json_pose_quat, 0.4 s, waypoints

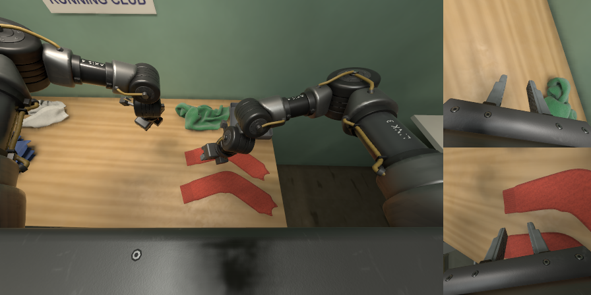R 431 51 968, 23 47 -85, 35 -86 -38, 39. L 590 300 997, 44 35 -83, 82 -54 21, 39. Base. Head 0 57. Camera 120 0 1519, 54 0 -84, 0 -100 0
{"right": {"position": [0.431, 0.051, 0.968], "rotation": [0.223, -0.951, -0.148, -0.154], "gripper": 0.039}, "left": {"position": [0.590, 0.300, 0.997], "rotation": [0.042, -0.827, -0.480, -0.289], "gripper": 0.039}, "base": [0.000, 0.000, 0.000], "head": [-0.002, 0.999]}

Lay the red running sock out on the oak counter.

{"right": {"position": [0.441, -0.055, 0.963], "rotation": [0.114, -0.990, 0.066, -0.046]}}
